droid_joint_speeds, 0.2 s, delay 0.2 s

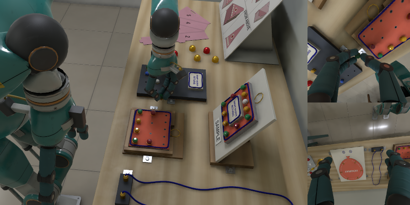R joints -44 107 99 107 114 -111 -57, 359 -415 264, 0 0 -100, 0 100 0, 126, tips 0 -75 146, 12 74 147, -12 74 147. L joints 108 41 -69 101 -91 94 -50, 470 17 63, 0 1 -100, -67 -74 -1, 5, tips 0 12 146, 12 -9 147, -12 -11 147. Torso joints 386. Base. Camera 544 -755 744, -9 73 -68, 99 15 3

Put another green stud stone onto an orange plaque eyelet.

[0.00, 0.00, 0.00, 0.00, 0.00, 0.00, 0.00, 0.00, 0.000, 0.000, 0.000, 0.000, 0.000, 0.000, 0.000, 0.000, 0.000, 0.21, -0.69, -0.06, -0.88, -0.04, -0.02, -0.15, 1.00, 0.000, 0.000, 0.000, 0.000, 0.000, 0.000, 0.000, 0.000, 0.000, 0.000, 0.000, 0.000, 0.00]
